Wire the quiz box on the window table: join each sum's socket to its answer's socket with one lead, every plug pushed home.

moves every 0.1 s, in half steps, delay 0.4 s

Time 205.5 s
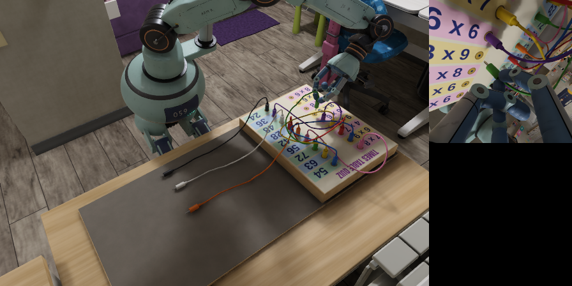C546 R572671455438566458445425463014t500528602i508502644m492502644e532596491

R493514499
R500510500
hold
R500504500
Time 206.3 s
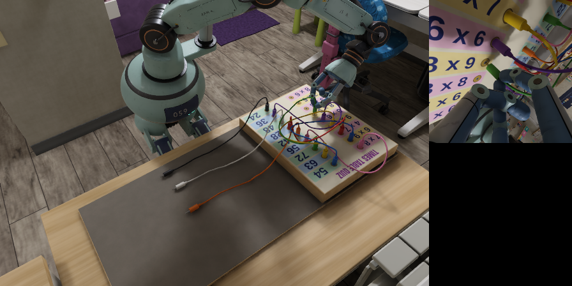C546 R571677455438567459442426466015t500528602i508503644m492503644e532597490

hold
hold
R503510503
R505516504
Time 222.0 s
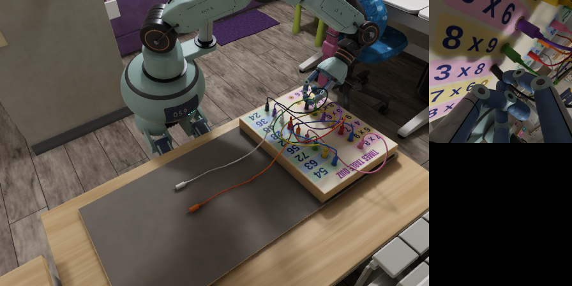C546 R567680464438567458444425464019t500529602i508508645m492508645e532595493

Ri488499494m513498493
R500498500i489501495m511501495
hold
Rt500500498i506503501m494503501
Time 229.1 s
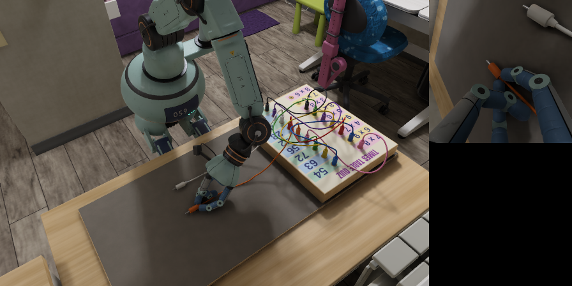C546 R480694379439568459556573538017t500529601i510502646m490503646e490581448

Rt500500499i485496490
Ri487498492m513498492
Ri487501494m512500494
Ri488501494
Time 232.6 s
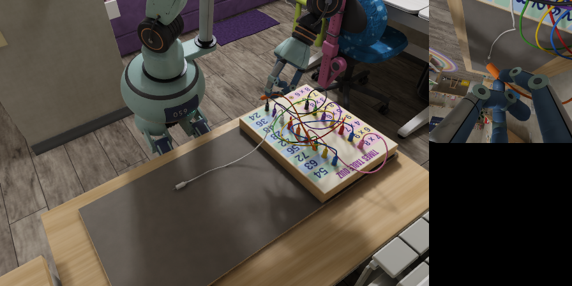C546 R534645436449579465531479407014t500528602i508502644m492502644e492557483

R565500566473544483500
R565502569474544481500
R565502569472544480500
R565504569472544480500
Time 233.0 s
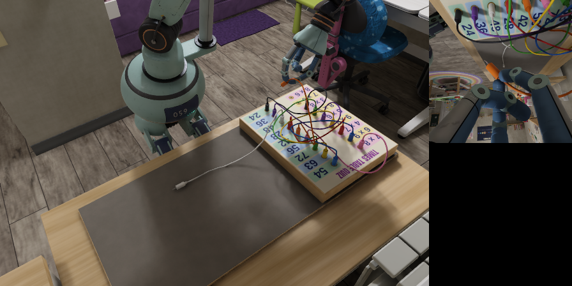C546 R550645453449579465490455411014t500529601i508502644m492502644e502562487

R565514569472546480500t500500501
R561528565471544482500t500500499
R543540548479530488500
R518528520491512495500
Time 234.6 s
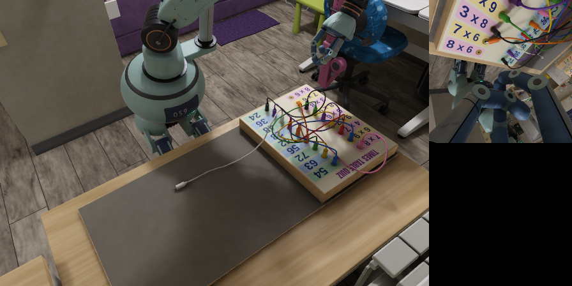C546 R572652476449578465440438449011t500528602i505502643m494502643e521577498

Rt500500501
hold
hold
hold
hold
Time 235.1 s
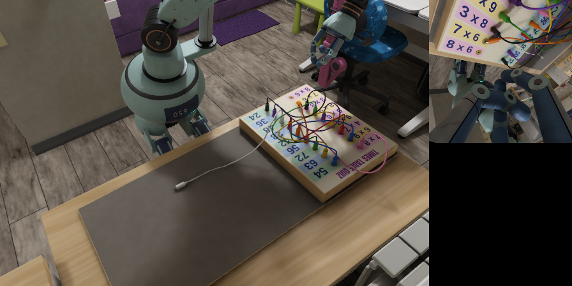C546 R572652476449578465440438449018t500529602i510506646m490506647e521577498

Rt500500499
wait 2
R482500490512498494500
R465500482526494490500t500500501
R458498476539490483500
R461502476546488478500
R461504476549486475500
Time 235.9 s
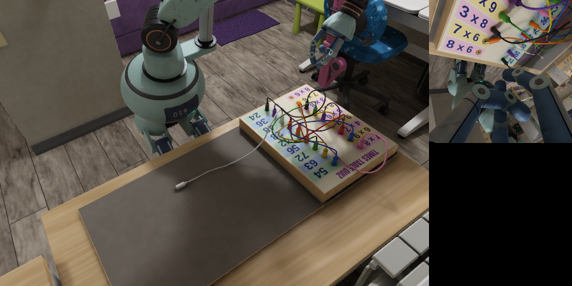C546 R572652476449579466440439448019t500529601i510506647m490506647e519575497

R461506476547486474500
R462508474544486471500
R465514474544484468500t500500499
R470522473542484467500
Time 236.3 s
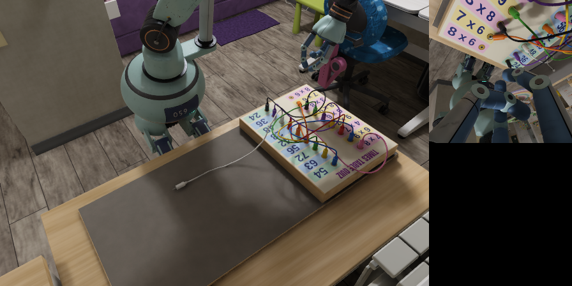C546 R563653471462592489439466428019t500529602i510506647m490506647e505564488

R476528473541486466500
R485534475540484463500
R493538477537484461500t500500501
R499542479536486459500
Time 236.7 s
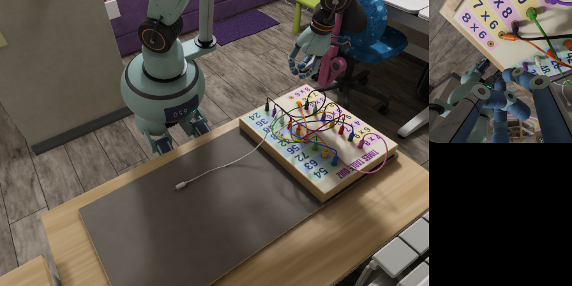C546 R556656467483597517445506417019t500529602i510506647m490506647e492558482

R503546477533488460500
R511552473521492474500
R520554470510496488500
R520544475
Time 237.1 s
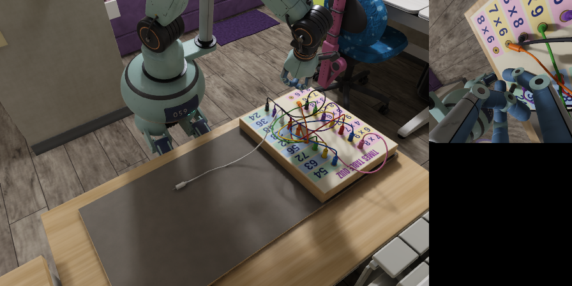C546 R554664463506589545462544418019t500529602i510506647m490506647e490561473

R515530484500500497500t500500499
R508516494
hold
hold
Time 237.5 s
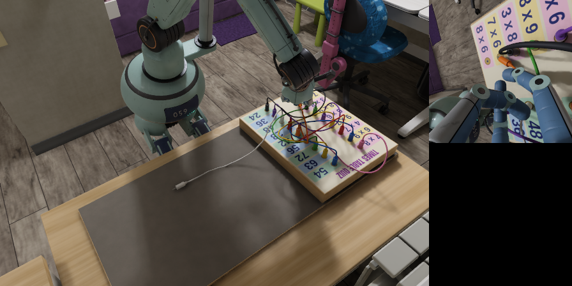C546 R557674457518580558475560424019t500528602i510506647m490506647e496570464

hold
Rt500500501
hold
hold
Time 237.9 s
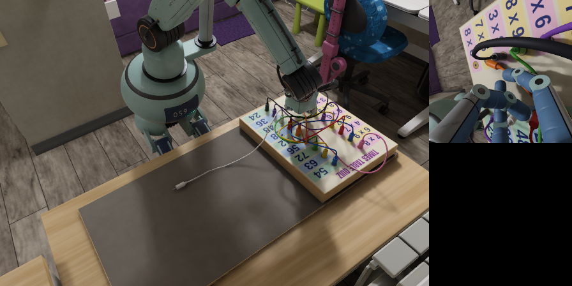C546 R558677455519580557475560424019t500529601i510506647m490506647e497571463

hold
hold
Rt500500499
hold
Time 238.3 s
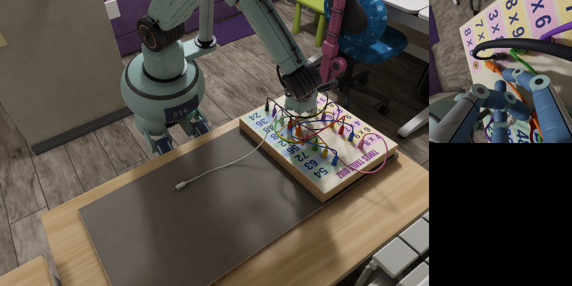C546 R558677455519580557475560424019t500529602i510506647m490506647e497571463

R501500498
hold
R500500500
Rt500500501
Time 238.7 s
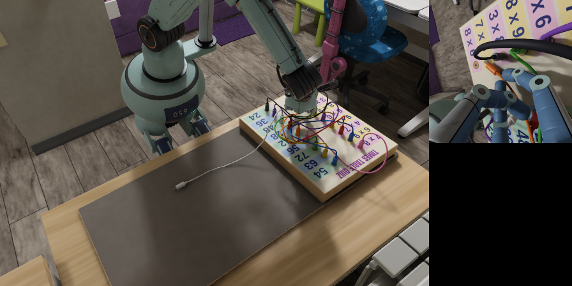C546 R558677456519580557475560424019t500529602i510506647m490506647e497571463

hold
hold
R503504503
R506512508
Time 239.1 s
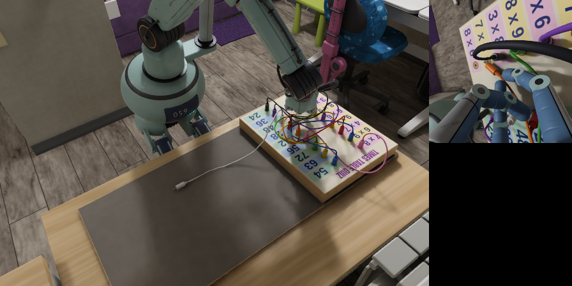C546 R558677455519580557475560424019t500529601i510506647m490506647e497571463

R507514511t500500499
R504512511
R500510510
R497506510
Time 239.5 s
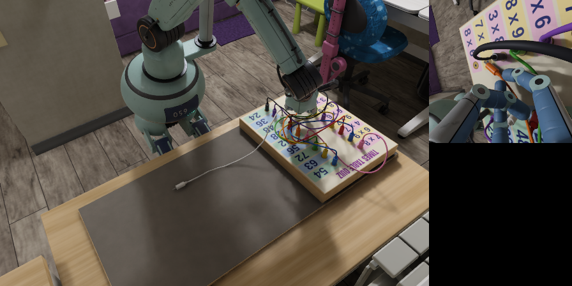C546 R559678456519580557475560424019t500529602i510506647m490506647e497572463

R494502511
R492500509t500500501
R495500506
R497500503
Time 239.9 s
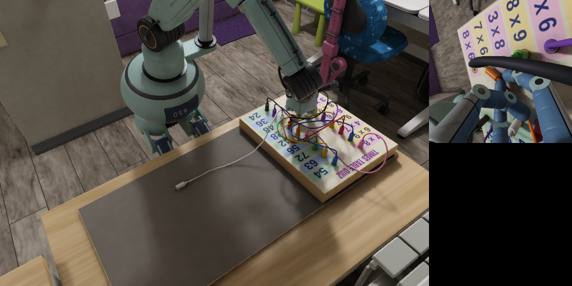C546 R559680458519580557475560424019t500529601i510506647m490506647e498572463

hold
hold
Rt500500499
hold
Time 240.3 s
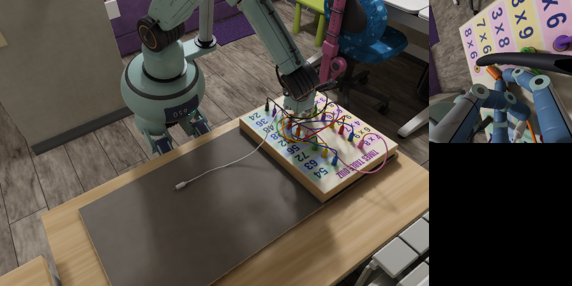C546 R558680460519580557475560424019t500529602i510506647m490506647e497571464

R496500502
R491498505
R491498508
R494500511t500500501
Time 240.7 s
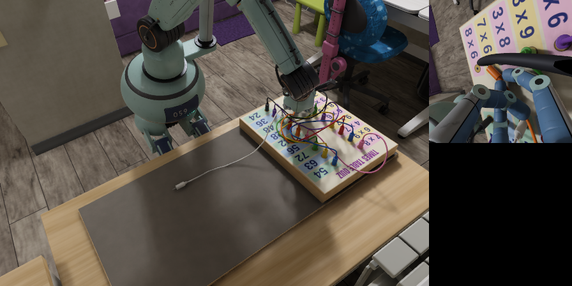C546 R558680460519580557475560424019t500529602i510506647m490506647e497571464

R497502507
hold
R500500500
hold
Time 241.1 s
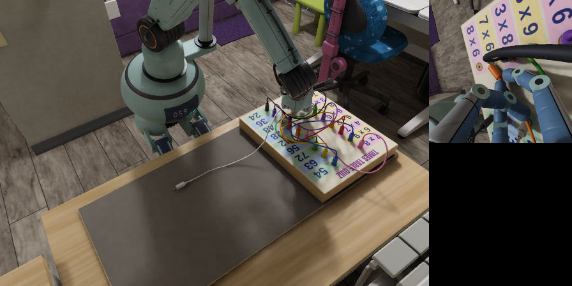C546 R557680461519580557475560424019t500529601i510506647m490506647e496570465

Rt500500499
hold
hold
R500492500
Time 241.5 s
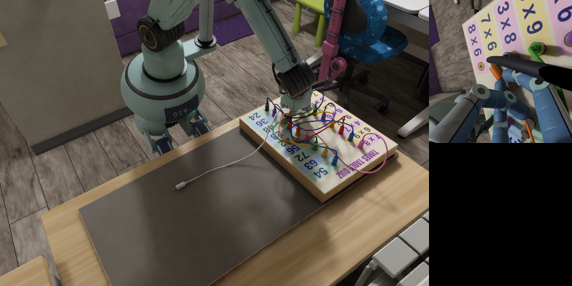C546 R556680462519580557475560424019t500529603i510506647m490506647e496570465

R498484499
R498484499t500500501
R496486499
R494492501
R493498502
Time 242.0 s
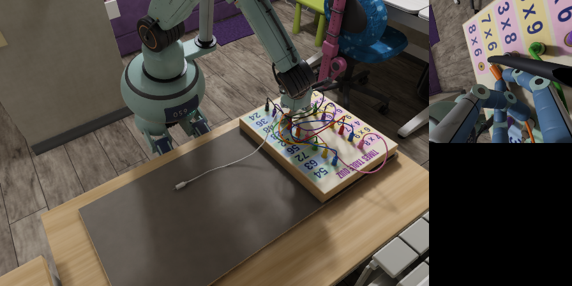C546 R556679462519580557475560424019t500529601i510506647m490506647e496569465

hold
R499500502t500500499
hold
hold
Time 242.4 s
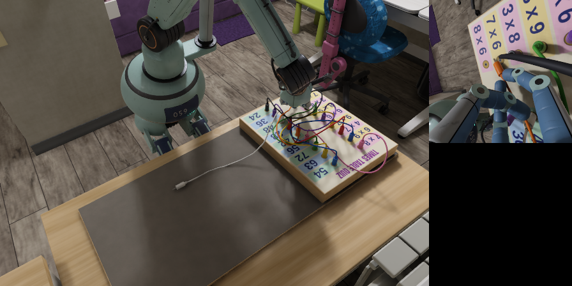C546 R555677462519580557475560424019t500529603i510506647m490506647e494567466

Ri503502500m497502500
hold
Rt500500501
hold
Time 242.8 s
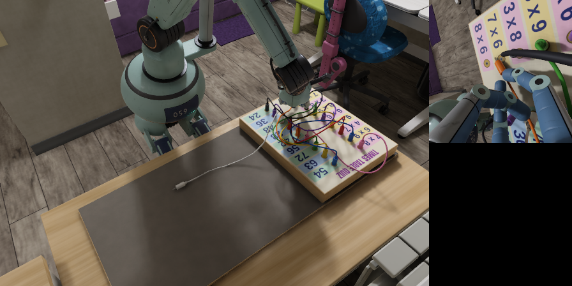C546 R555677462519580557475560424019t500529602i510506647m490506647e494567466

hold
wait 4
R500502503492506504500
R501504506484512507500
R501504508481514508500
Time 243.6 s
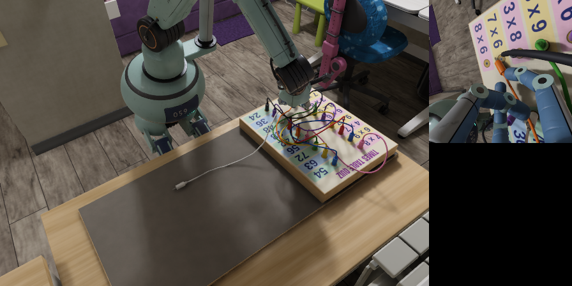C546 R555677462519580557475560424024t500529602i513508647m487508647e494567466

R501506508482514506500
R501510506488508506500
R499512504
R500512503
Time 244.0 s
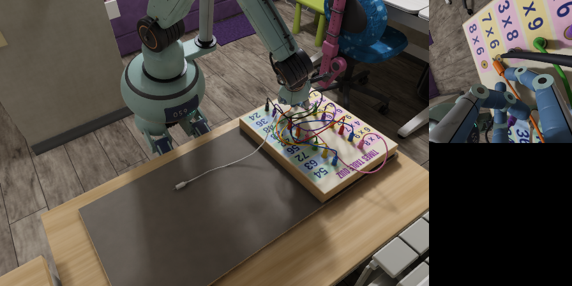C546 R555678463519586546466550420024t500529602i513508647m487508647e493564470

R502508501
hold
hold
hold
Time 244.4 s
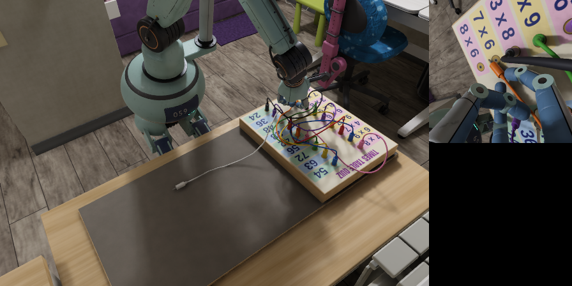C546 R555680464519588543463547419024t500529602i513508647m487508647e493563471

hold
R500500503
hold
hold
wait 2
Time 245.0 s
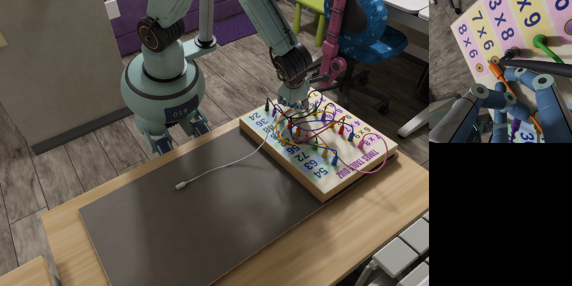C546 R555681464519588543464547419024t500529602i513508647m487508647e493563471

Ri491494498m508495499
Ri481489488m519489488
Ri481489487m519489487
Ri481491486m519491486
Ri479496486m521495486
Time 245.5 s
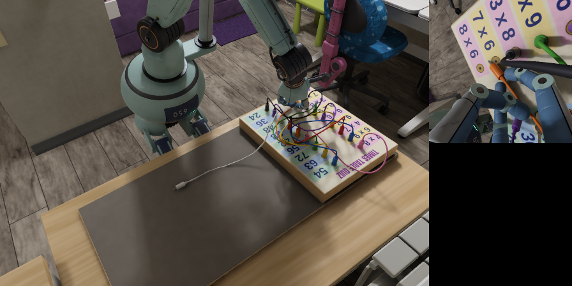C546 R555681464519588543464547419023t500529603i513508647m487508647e493563471

Ri477500486m523499486
Rt500500499m523500486
hold
hold
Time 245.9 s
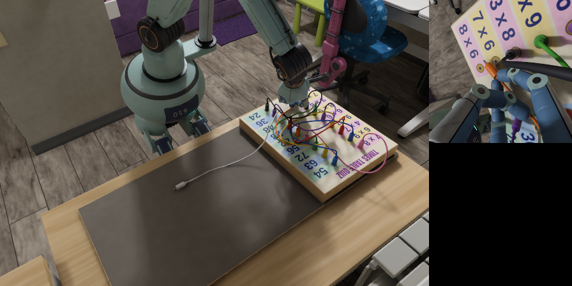C546 R555681464519588543464547419014t500529603i508497642m492498643e493563471

hold
hold
R501480506
R503460513497502503500
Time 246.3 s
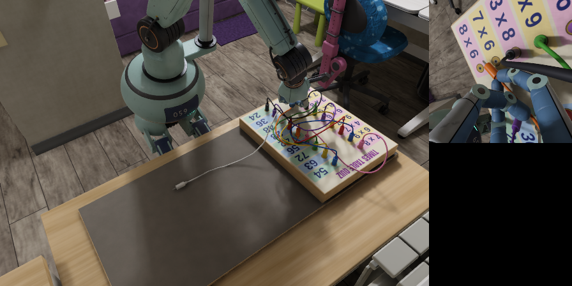C546 R555681464519588543464547419014t500529602i507499643m492500643e493563471

R505456517488508518500
R509462518477514535500
R513468519470518540500
R513474519467520540500
R513478519466520539500
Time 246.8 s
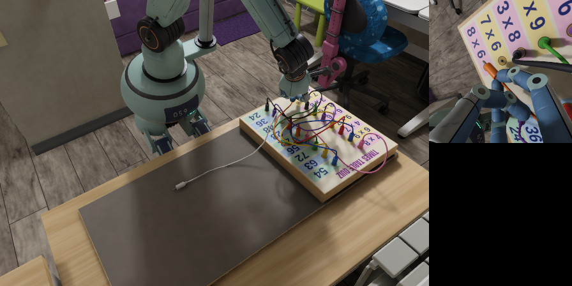C546 R555674466515591539459541419013t500528602i507499643m492500643e491560475

R516480521463520539500
R517482524461520535500
R518484525458520533500
R519488524458520530500
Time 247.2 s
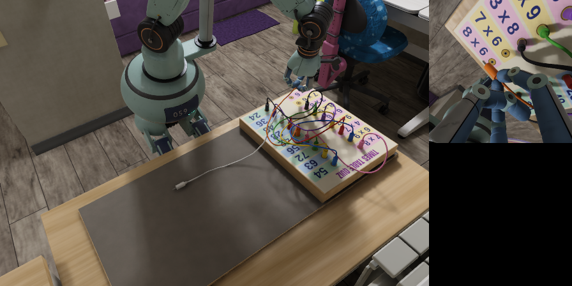C546 R557668469490598515440506420013t500529602i507499643m492500643e495559482

R519494524458520530500
R519504518456518529500
R517516511453516526500
R508530496460512521500
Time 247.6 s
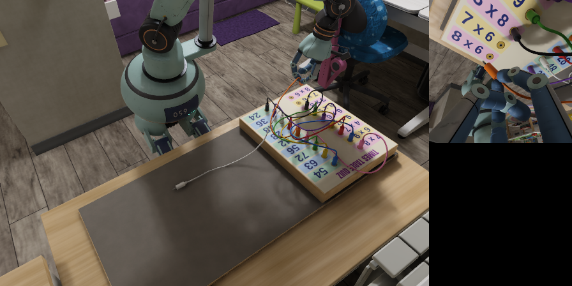C546 R561664474466593489432467434013t500529602i507499643m492500643e507565489

R500538482469510516500
R493530474482506509500
R489518473
R491508485
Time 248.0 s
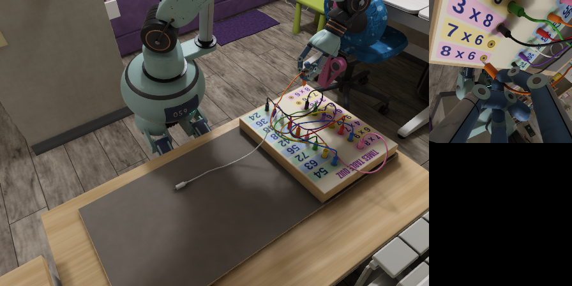C546 R564667475447578466434437458013t500529602i507499643m492500643e521577496

R497502495500498500500
hold
hold
R500510500499500502500
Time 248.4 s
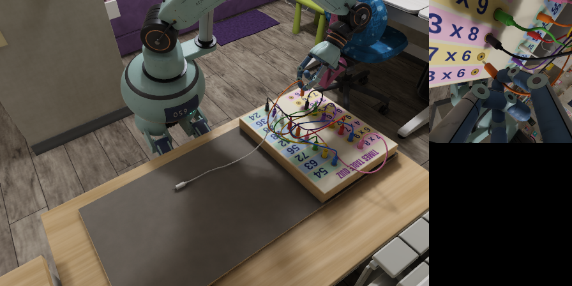C546 R562671470443573462436431465013t500529602i507499643m492500643e524581494

R497520500496500505500
R493520502
R489516501
R493512499
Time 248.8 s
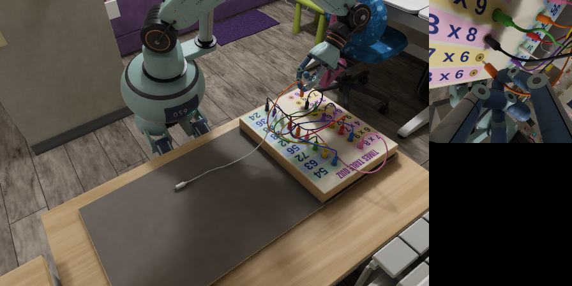C546 R562672470443572461436431465013t500528602i507499643m492500643e524582495

R498510499
R502508501
hold
R500502500
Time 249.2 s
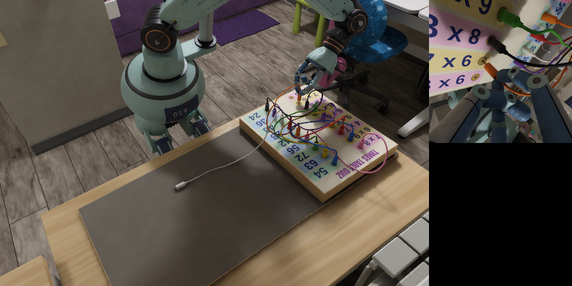C546 R560675470441571460438430466013t500529602i507499643m492500643e525583495

hold
R500504500
R500508500
R502514501
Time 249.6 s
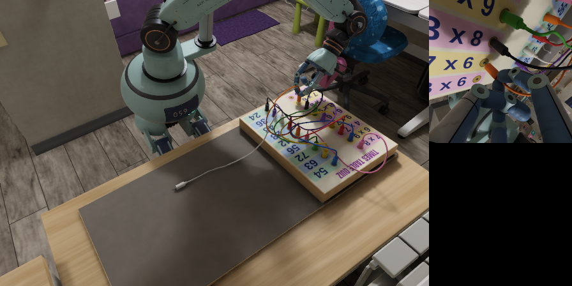C546 R560676470442571460438430466013t500529602i507500643m492501643e525583495

R503518503
R503520503
R503520503
R503518503
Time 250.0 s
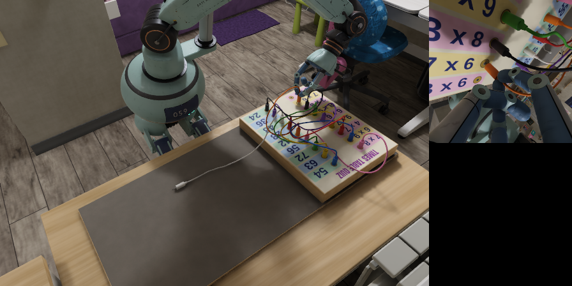C546 R561677470441571460438429466014t500529602i507501643m492502643e526584495

R503514503
R502512501
R497500497
R494488495
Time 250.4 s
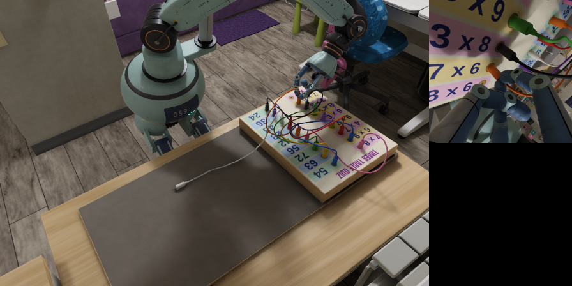C546 R561679470441571460438429467015t500529602i508504644m492505644e527586495

R495490496
R498494499
hold
R500496500
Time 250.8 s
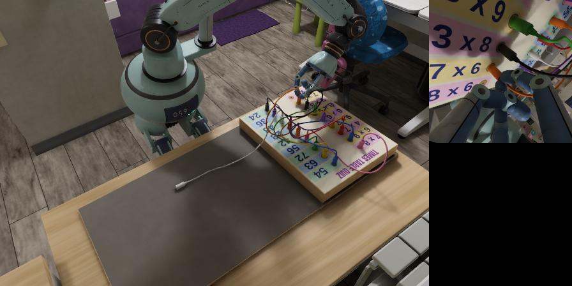C546 R561678470441571460438429466013t500529602i507501643m492502643e527585495

Ri499502499m502502498
Rt500500501i512506503m490506502
Ri513508503m488507502
Ri514509504m486508503
Ri501503502m499502502
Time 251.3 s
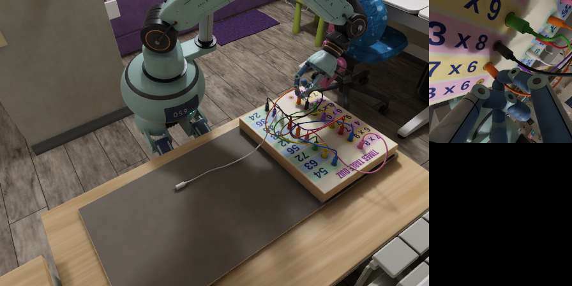C546 R561678470441571460438430466013t500529602i506500642m492501643e526585495

Ri494499501m507499501
Rt500500499i492498501m509497501
Rm507498500
Ri497499500
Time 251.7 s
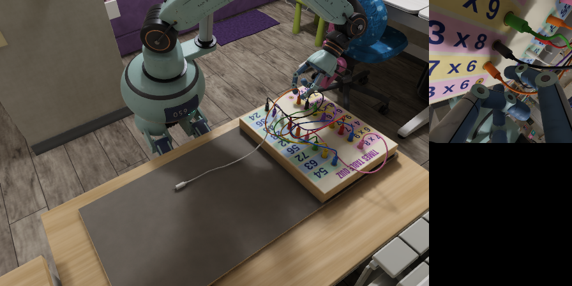C546 R561678470441571460438430466031t500529603i519507645m480508646e526585495

hold
Ri499500500
Rt500500501
hold
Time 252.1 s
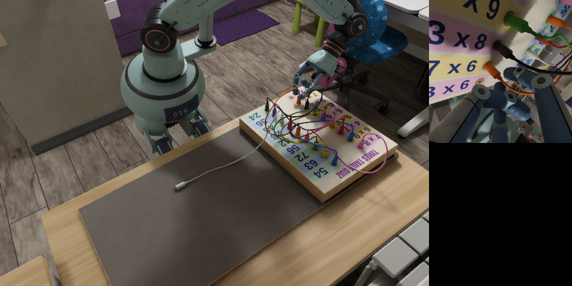C546 R561678470441571460438430466021t500529602i512506647m488506647e526585495

R502496501
R508480506
R514458509
R507430503503496503500t500500499
R494412495508490506500
R475410483518478512500
